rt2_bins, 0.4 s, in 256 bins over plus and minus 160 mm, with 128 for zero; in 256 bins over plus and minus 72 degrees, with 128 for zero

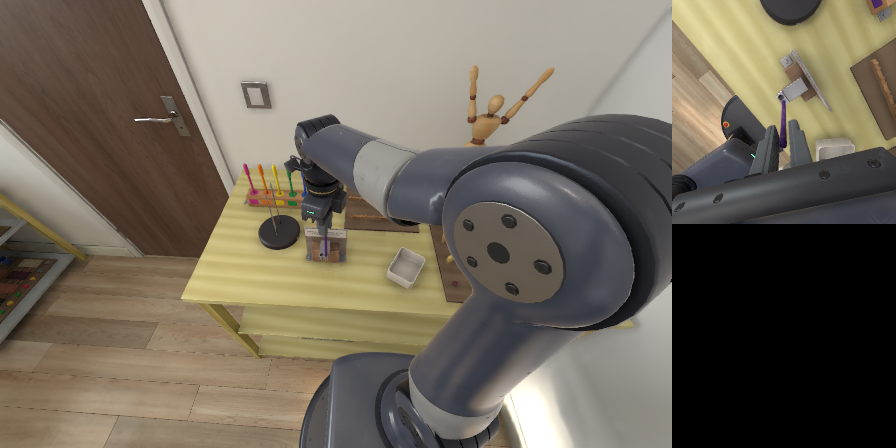R 385 210 211, -1 0 -100, 95 -31 0, 14. Base. Head 4 50. Camera 17 159 662, 64 4 -76, 7 -100 0

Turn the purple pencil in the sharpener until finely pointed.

0 128 128 128 128 128 220 222 128 128 128 128 128
